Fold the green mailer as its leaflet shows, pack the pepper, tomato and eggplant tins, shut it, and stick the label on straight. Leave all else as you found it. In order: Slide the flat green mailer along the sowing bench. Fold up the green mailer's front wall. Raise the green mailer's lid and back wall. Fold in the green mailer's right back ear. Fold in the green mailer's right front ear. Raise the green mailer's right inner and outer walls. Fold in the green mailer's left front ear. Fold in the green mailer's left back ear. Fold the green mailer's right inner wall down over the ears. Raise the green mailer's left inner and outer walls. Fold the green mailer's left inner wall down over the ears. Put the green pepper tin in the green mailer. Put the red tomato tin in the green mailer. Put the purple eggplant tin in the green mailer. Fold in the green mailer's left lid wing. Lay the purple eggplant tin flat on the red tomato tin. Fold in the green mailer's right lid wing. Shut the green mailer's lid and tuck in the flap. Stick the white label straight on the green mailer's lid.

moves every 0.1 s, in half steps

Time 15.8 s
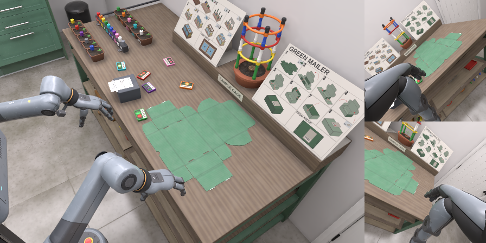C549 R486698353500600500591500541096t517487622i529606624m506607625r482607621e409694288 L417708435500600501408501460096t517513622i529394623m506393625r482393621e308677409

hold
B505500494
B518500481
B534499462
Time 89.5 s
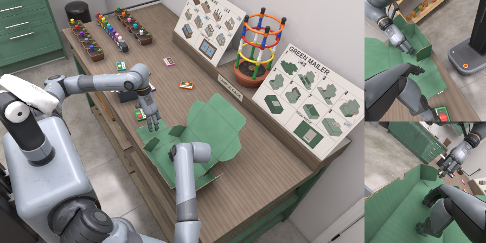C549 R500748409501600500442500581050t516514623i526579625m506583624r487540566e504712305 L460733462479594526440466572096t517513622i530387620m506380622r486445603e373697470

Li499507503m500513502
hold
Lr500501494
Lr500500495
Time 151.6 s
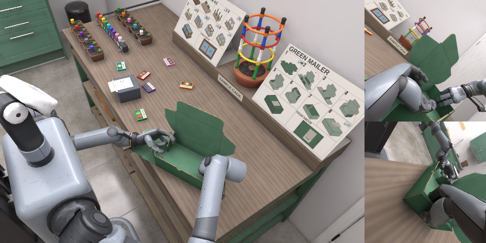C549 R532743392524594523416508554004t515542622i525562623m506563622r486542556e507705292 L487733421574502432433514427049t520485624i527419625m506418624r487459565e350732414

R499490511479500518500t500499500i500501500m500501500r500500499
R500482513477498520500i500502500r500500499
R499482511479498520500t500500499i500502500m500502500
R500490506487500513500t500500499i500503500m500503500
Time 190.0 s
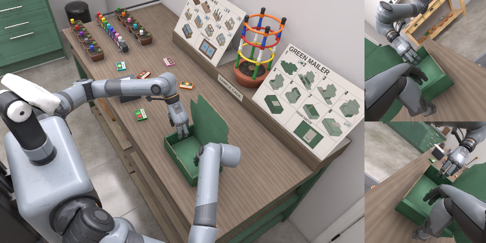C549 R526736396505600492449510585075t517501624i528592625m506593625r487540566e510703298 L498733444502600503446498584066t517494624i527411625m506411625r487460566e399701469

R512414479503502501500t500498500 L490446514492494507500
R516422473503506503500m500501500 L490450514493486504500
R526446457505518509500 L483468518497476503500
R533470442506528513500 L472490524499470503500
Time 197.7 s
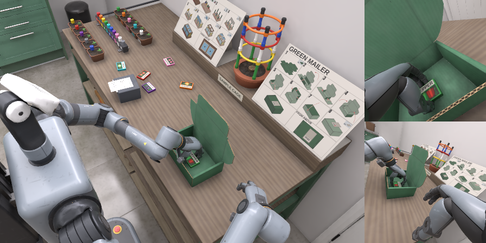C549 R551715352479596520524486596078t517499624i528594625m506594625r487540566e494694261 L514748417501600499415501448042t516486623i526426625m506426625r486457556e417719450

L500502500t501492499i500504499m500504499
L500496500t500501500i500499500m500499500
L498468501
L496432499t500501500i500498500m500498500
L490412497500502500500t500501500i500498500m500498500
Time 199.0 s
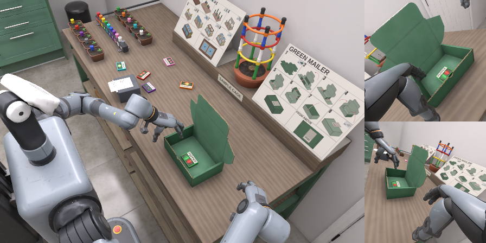C549 R551715352479596520524486596078t517499624i528594625m506594625r487540566e494694261 L487725429501600499403500475095t517509623i529397625m506398625r487460566e389712463

L446488584500524500500
L471488590500508500500
L500492599500488500500
L516498604501478502500
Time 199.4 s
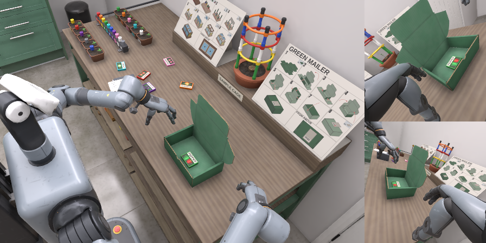C549 R551715352479596520524486596078t517499624i528594625m506594625r487540566e494694261 L480722449501600499402501482095t517509623i529397625m506398625r487460566e374706465

L518500604501478502500
L514500603500478500500
L508500605502478499500
L499504604502476499500
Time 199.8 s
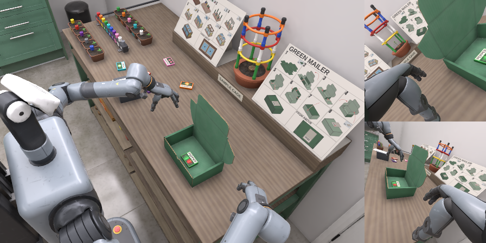C549 R551715352479596520524486596078t517499624i528594625m506594625r487540566e494694261 L483723472500600499406500466095t517509623i529397625m506398625r487460566e375704467

L492508602500476500500
L479512600500478500500
L468512599502478499500
L460516594502478499500
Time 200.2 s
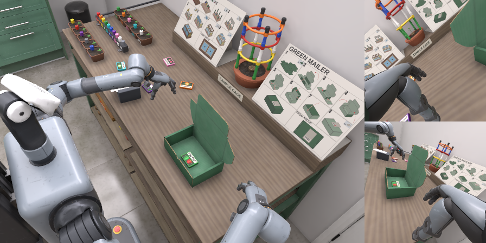C549 R551715352479596520524486596078t517499624i528594625m506594625r487540566e494694261 L480725494500600499413500450095t517509623i529397625m506398625r487460566e373702467

L456516593500478500500
L453516592500478500500
L453516592502478499500e484488501
L453518592502478499500
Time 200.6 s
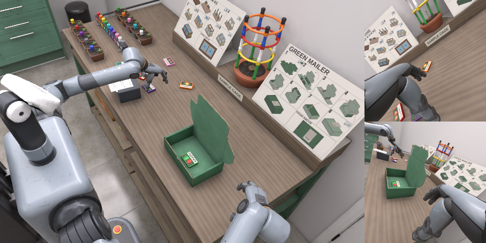C549 R551715352479596520524486596078t517499624i528594625m506594625r487540566e494694261 L470728514501600499423500437095t517509623i529397625m506398625r487460566e369701467

L453516592500478500500
L454518589501478502500
L455516591503478501500
L455516591502478499500
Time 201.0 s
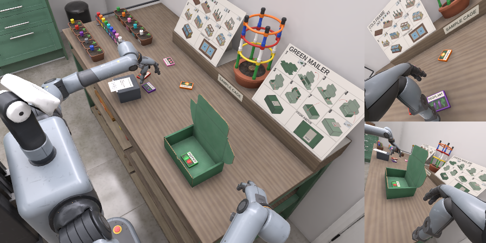C549 R551715352479596520524486596078t517499624i528594625m506594625r487540566e494694261 L460732534501600499434500425095t517509623i529397625m506398625r487460566e369700468

L454516589500478500500
L454516589500478500500
L456516589502478499500
L470512561503486501500
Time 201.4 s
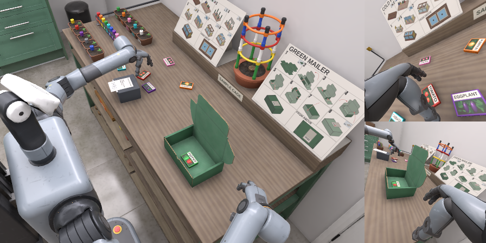C549 R551715352479596520524486596078t517499624i528594625m506594625r487540566e494694261 L450735554501600499447500415095t517509623i529397625m506398625r487460566e375698470

hold
hold
hold
hold
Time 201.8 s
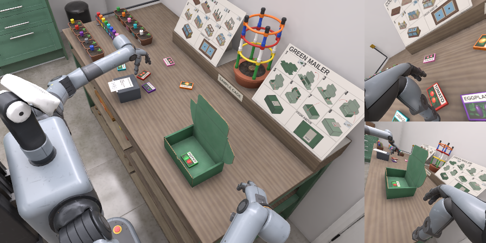C549 R551715352479596520524486596078t517499624i528594625m506594625r487540566e494694261 L448736557500600500449500414095t517509623i529397625m506398625r487460566e376698470

hold
hold
L499498498
hold
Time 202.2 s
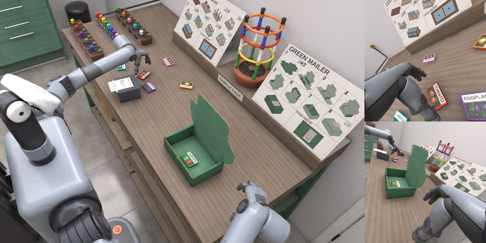C549 R551715352479596520524486596078t517499624i528594625m506594625r487540566e494694261 L448736557500600500449500414095t517509623i529397625m506398625r487460566e376698470

hold
hold
L505532503500504500500t500498501i500502500m500501500
L508562506500510500500
L508568504
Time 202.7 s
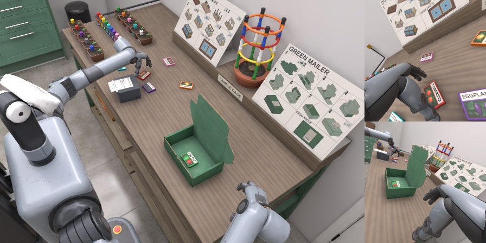C549 R551715352479596520524486596078t517499624i528594625m506594625r487540566e494694261 L449742557500600500446500416093t517508623i529399625m506398625r487460566e378700469

L505552503
L502528499
L499510498
hold
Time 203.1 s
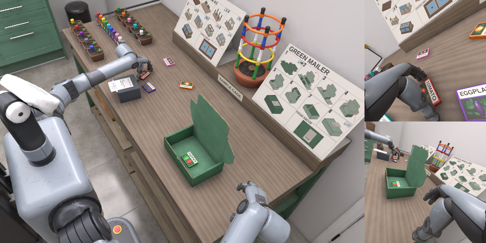C549 R551715352479596520524486596078t517499624i528594625m506594625r487540566e494694261 L450748558501600501445501416092t517507624i529399625m506398624r487460566e379702468

Lm500501500
Li500503500m500503500
R501500502 L497506499t500494500i499509500m500508500
L497502499t500489500i499512500m500513501
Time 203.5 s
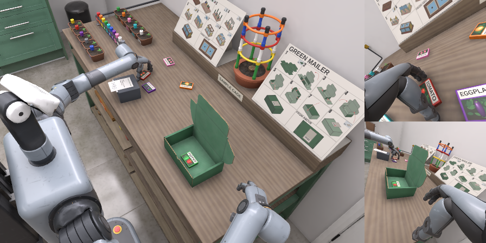C549 R551715352479596520524486596078t517499624i528594625m506594625r487540566e494694261 L450748558501600501445501416087t517506624i528404625m506400624r487460566e379702468

Lt499489500i499512500m500513501
Lt499490499i500505500m500513500
Lt500491500i500505500m500510500
Lt501491500i500506500m500502500r500500499
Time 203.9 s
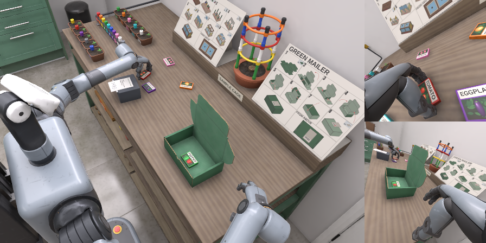C549 R551715352479596520524486596078t517499624i528594625m506594625r487540566e494694261 L450748558501600501445501416066t516495623i527413625m506412624r487460566e379702469

Lt502479499i499512499m500506499r500500497
Lt502468497i499517499m500512499
Lr500500497
Lt503467495i498521498m500516498r500500497
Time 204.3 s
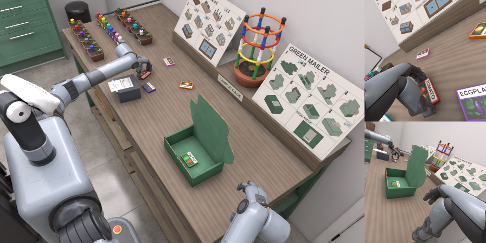C549 R551715352479596520524486596078t517499624i528594625m506594625r487540566e494694261 L450748558501600500445501416063t516493624i527413625m506412624r487460563e379702469

Lt504468495r500500497
L500498500r500500497
L499474498
L500446500r500499497
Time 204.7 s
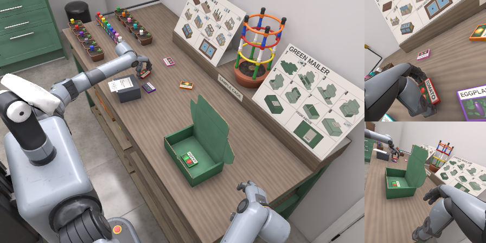C549 R551715352479596519524486596078t517499624i528594625m506594625r487540566e494694261 L450745558500600500445500416063t516493624i527414625m506413624r487460559e378702469

L500428500
L500430500
L499458498t504467495m500514498r500499499
hold
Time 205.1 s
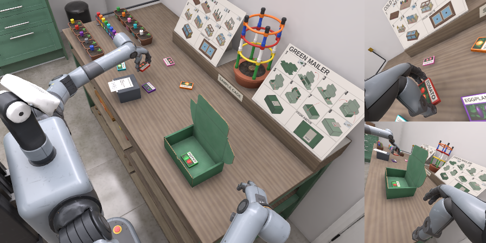C549 R551715352479596520524486596078t517499624i528594625m506594625r487540566e494694261 L450734558500600500445500416063t517493624i527414625m506413624r487458557e377697471

hold
L501500502499502498500
hold
L500498500500500500500
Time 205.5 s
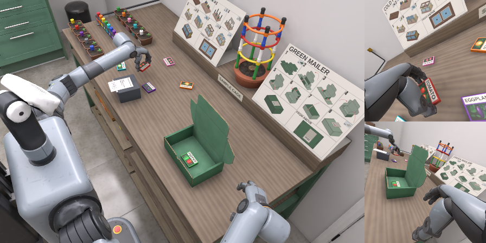C549 R551715352479596520524486596078t517499624i528594625m506594625r487540566e494694261 L450734558501600500445500417063t517493624i527414625m506413624r487458557e377697471

L501496496
L506472481500504500500e484486501
L512448460500510500500
L517454433500514500500
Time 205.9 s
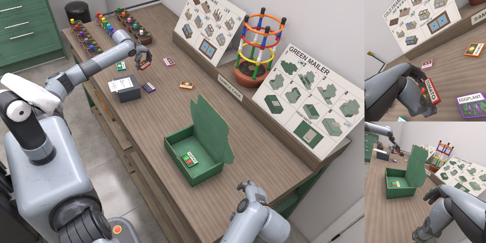C549 R551715352479596519524486596078t517499624i528594625m506594625r487540566e494694261 L452727552501600500441500419063t517493624i527414625m506413624r487458557e374695471

L525476411500518500500
L529490404500522500500
L528496402498522501500
L530498401498522501500
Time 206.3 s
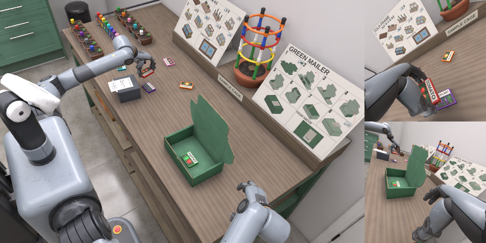C549 R551715352479596519524486596078t517499624i528594625m506594625r487540566e494694261 L458725531500600500429500429063t517493624i527414625m506413624r487458557e366697468

L530496401500522500500
L529494399500522500500
L530494401498522501500
L530496401497522499500
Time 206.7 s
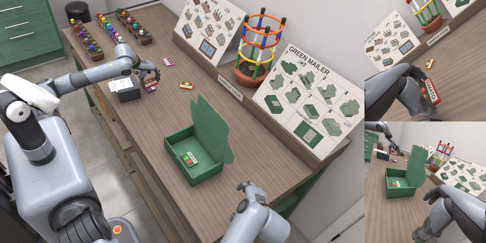C549 R551715352479596520524486596078t517499624i528594625m506594625r487540566e494694261 L464724509500600500419500442063t517493624i527414625m506413624r487458557e362699465

L530496401497520499500
L530494401498520501500
L530496401498522501500
L527498400500522500500
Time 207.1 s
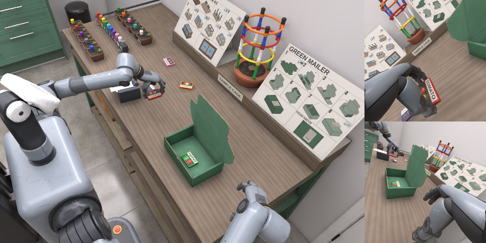C549 R551715352479596520524486596078t517499624i528594625m506594625r487540566e494694261 L470723487500600499411500455063t517493624i527414625m506413624r487458557e362701465

L525498401500522500500
L523498401500522500500
L521500400498522501500
L518504399498522501500
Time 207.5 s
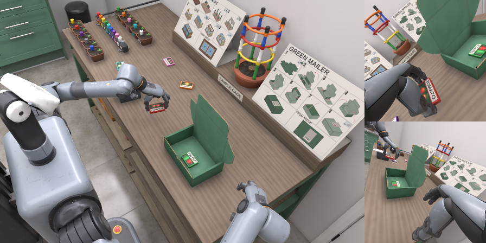C549 R551715352479596519524486596078t517499624i528594625m506594625r487540566e494694261 L475723465500600500404500470063t517493624i527414625m506413624r487458557e365702465

L516504397500522500500
L518504399500520500500
L521504400499514498500
L530504401
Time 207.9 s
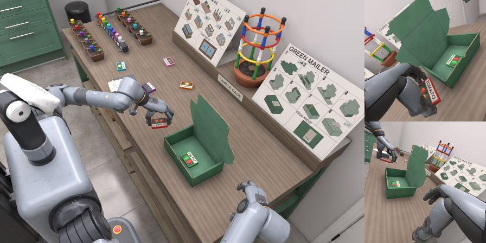C549 R551715352479596519524486596078t517499624i528594625m506594625r487540566e494694261 L479724443501600500402501482063t517493624i527414625m506413624r487458557e372705465

L539504404498496501500
L552504411499482503500
L560504414500474500500
L566504421500470500500
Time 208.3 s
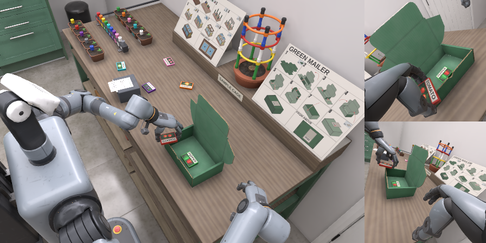C549 R551715352479596519524486596078t517499624i528594625m506594625r487540566e494694261 L490725424500600499405500468063t517493624i527414625m506413624r487458557e393711464

L571506429500468500500
L579508452500474500500
L583514476500480500500
L574530494499486498500
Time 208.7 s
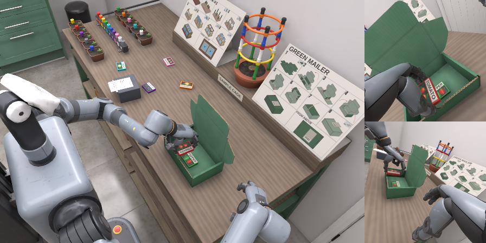C549 R551715352479596519524486596078t517499624i528594625m506594625r487540566e494694261 L508728416500600500413500451063t517493624i527414625m506413624r487458557e417713455

L559546505499490498500
L537562509e506506492
L518570509e489510498
L504564507
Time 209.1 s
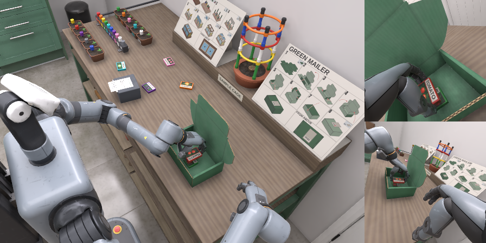C549 R551715352479596520524486596078t517499624i528594625m506594625r487540566e494694261 L515741417500600500414500449063t517493624i527414625m506413624r487458557e420715452

L499548504
L499528503
hold
hold
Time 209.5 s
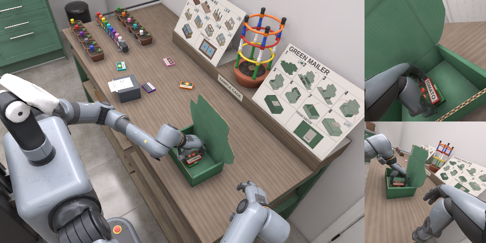C549 R551715352479596520524486596078t517499624i528594625m506594625r487540566e494694261 L515745417501600500414501449063t517493624i527414625m506413624r487458557e418716452

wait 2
Lt503475497i499515499m500511498r500499500
Lt501491500i500505500m500504500
Lt500501500i500499500m500499500r500501500
Lm500498500r500501500
Lt500501500i500498500m500498500
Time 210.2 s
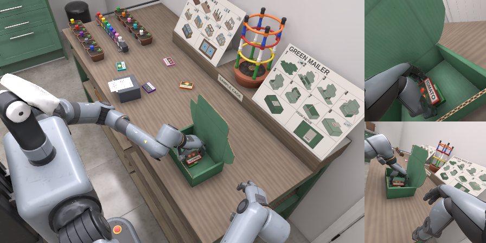C549 R551715352479596520524486596078t517499624i528594625m506594625r487540566e494694261 L515746417501600499414500449067t517496624i527412624m506412624r487458557e418717452

Lt500501500i500498500m500498500
Lt500505500i501494500m500495500r500500502
Lt500508500i501491500m500492500r500501505
Lt500506500m500493500r500502506
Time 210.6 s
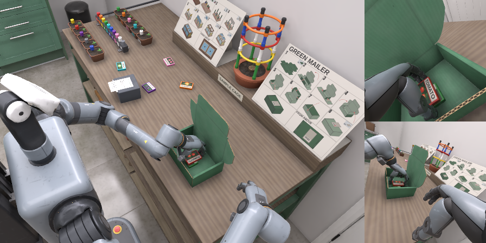C549 R551715352479596520524486596078t517499624i528594625m506594625r487540566e494694261 L515746417501600499414500449079t517501624i528406625m506406624r487459559e418717452

Lr500501506
L500498500r500500505
L500496500
L500486500
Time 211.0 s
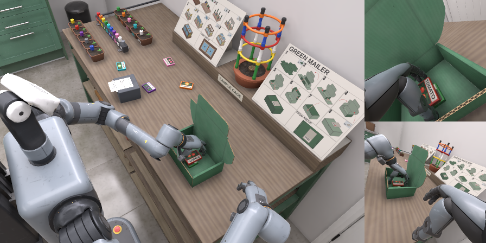C549 R551715352479596520524486596078t517499624i528594625m506594625r487540566e494694261 L515745417501600499414500449085t516504624i528402625m506403624r487460566e418717452

L500458500
L497428499
L485418494
L470426491500502500500e506482513
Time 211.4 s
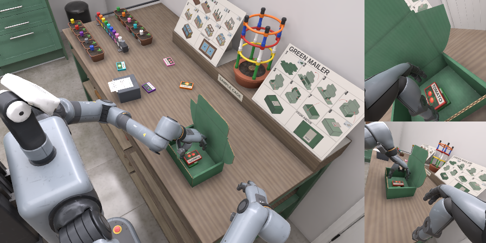C549 R551715352479596520524486596078t517499624i528594625m506594625r487540566e494694261 L514733417501600499414500449085t516504624i528402625m506403624r487460566e421714453

L441446495500508500500
L417468505501516502500
L410484526501522502500
L414490550500528500500
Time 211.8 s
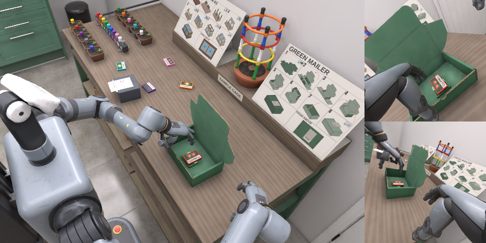C549 R551715352479596520524486596078t517499624i528594625m506594625r487540566e494694261 L498724418501600500409500458085t516504624i528402625m506403624r487460566e410713459

L424494568498532501500
L433496578498532501500
L438492580500532500500e382476515
L447488579500528500500e409514482
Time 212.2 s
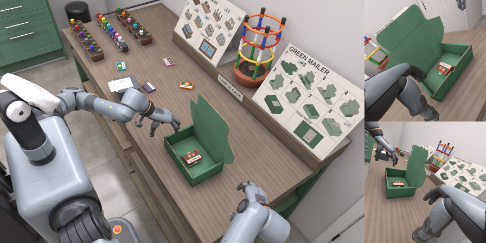C549 R551715352479596520524486596078t517499624i528594625m506594625r487540566e494694261 L483723434501600499402500481085t516504624i528402625m506403624r487460566e383709465

L473490587500510500500e453526474
L501496597501492502500
L516498602501484502500
L518498602500484500500
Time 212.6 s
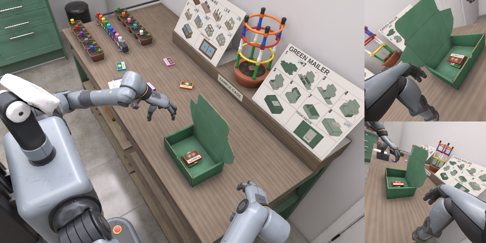C549 R551715352479596520524486596078t517499624i528594625m506594625r487540566e494694261 L481721454500600499402500481085t516504624i528402625m506403624r487460566e376711463

L515500600500484500500
L509502601502484499500
L502506599502484499500
L494508599500484500500
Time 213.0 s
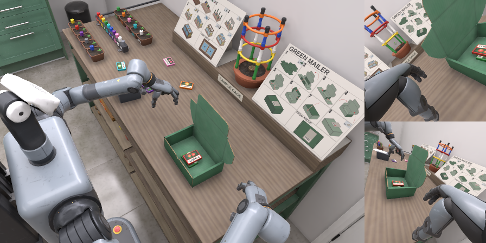C549 R551715352479596520524486596078t517499624i528594625m506594625r487540566e494694261 L483722476500600499405500470085t516504624i528402625m506403624r487460566e377709464

L482514597500484500500
L471518596502484499500
L461522591502484499500
L456522589502484499500
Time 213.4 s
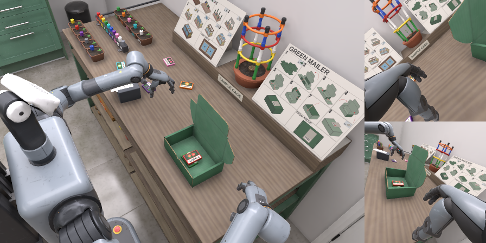C549 R551715352479596520524486596078t517499624i528594625m506594625r487540566e494694261 L478725497500600499409500459085t516504624i528402625m506403624r487460566e374707465

L456524587500484500500
L453524586500484500500
L453524586502484499500
L453524586502484499500
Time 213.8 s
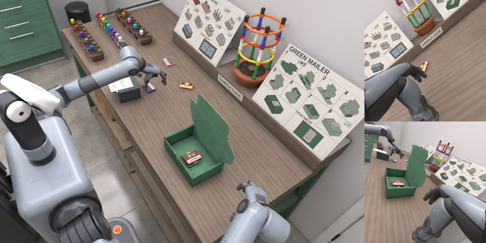C549 R551715352479596520524486596078t517499624i528594625m506594625r487540566e494694261 L468731516501600499414500448085t516504624i528402625m506403624r487460566e370707464

L455524585500484500500
L459522579501486502500
L474512549
L491504516
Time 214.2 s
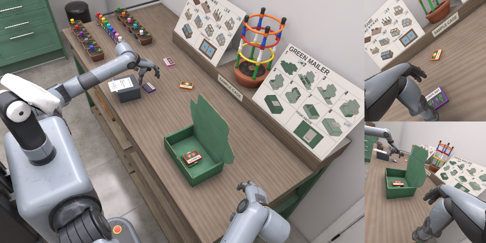C549 R551715352479596520524486596078t517499624i528594625m506594625r487540566e494694261 L460735531500600499419500441085t516504624i528402625m506403624r487460566e370705465

L498500501
hold
hold
hold
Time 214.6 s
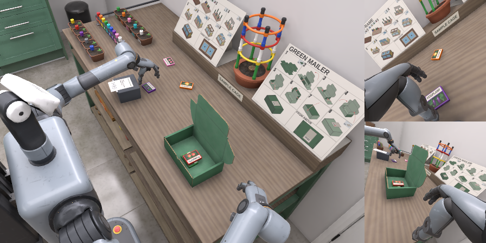C549 R551715352479596520524486596078t517499624i528594625m506594625r487540566e494694261 L460735532500600499419500441085t516504624i528402625m506403624r487460566e370705465

L500532500t500494500i499506500m500506500
L501560502t500489500i499512500m500512500
L501566502t500488500i499513500m500512500
L500554500t500489500i499512500m500512500
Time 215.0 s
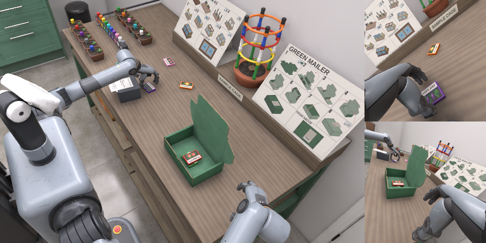C549 R551715352479596520524486596078t517499624i528594625m506594625r487540566e494694261 L460746532500600499419500441061t517493624i527415625m506415624r487460566e371708463

L499532498t500489500i499512500m500512500
Lt500490500i499511500m500512500
Lt500499500i500501500m500501500
Lt501487498i500505499m500503499r500500499
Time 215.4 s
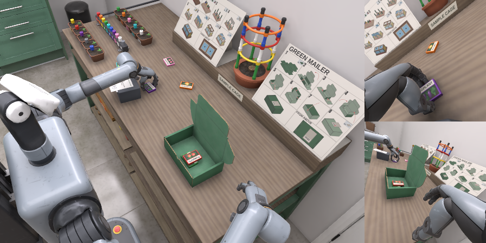C549 R551715352479596520524486596078t517499624i528594625m506594625r487540566e494694261 L460748532500600500419500441046t516486624i526424625m506423624r487460566e371710462

Lt502475495i499511498m500508497r500500497
Lt503470493i499514497m500513496
Li499515497r500500497
Lt503470493i499518497m500516496r500500497
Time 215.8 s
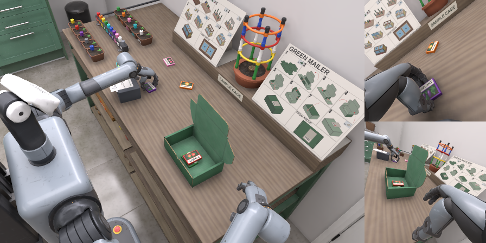C549 R551715352479596520524486596078t517499624i528594625m506594625r487540566e494694261 L460748532500600500419500441042t516483623i526424624m506424624r487459563e371710462

Lt503470492
Lr500500497
L500502500
L500496500r500499497
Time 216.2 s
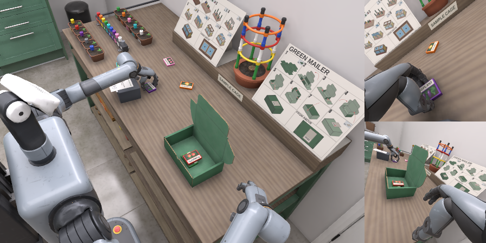C549 R551715352479596520524486596078t517499624i528594625m506594625r487540566e494694261 L460748532500600500419500441042t516483623i526425625m506425624r487459559e371710462

L503468501
L506436504t503471493r500499498
L506416504t503472493i499516496m500514496r500499499
L505422503t503473494i499515497r500499499
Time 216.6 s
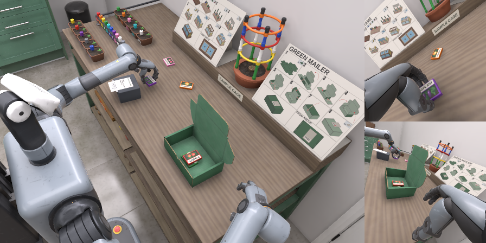C549 R551715352479596520524486596078t517499624i528594625m506594625r487540566e494694261 L461735533500600500420500441042t516484623i526425625m506425624r487458557e371706465

L504452501t503474494m500513497
L501484502t503475495i499514497
Lm500512497
hold
